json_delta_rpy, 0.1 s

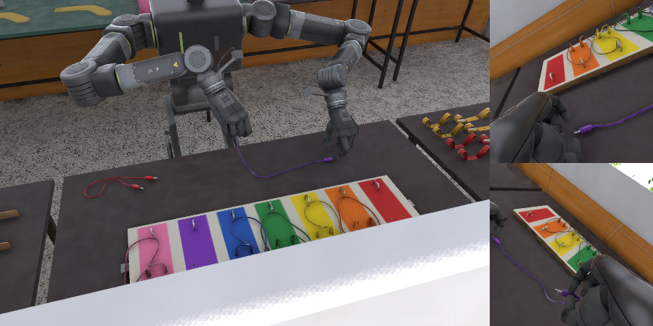R 510 24 146, -6 16 -99, 94 34 0, 0, tips 18 34 106, 19 55 108, 7 44 66, -10 41 59, -21 40 54. L 518 312 25, 6 -16 -99, -98 -20 -3, 14, tips 17 -26 106, 18 -67 108, 6 -44 74, -10 -40 66, -21 -39 60. Base. Camera 1313 -176 748, -74 19 -65, 27 96 -1

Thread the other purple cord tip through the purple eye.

{"left": {"position": {"x": 0.6, "y": -1.8, "z": 0.5}, "rotation": {"roll": 4.0, "pitch": 0.5, "yaw": -0.7}}}
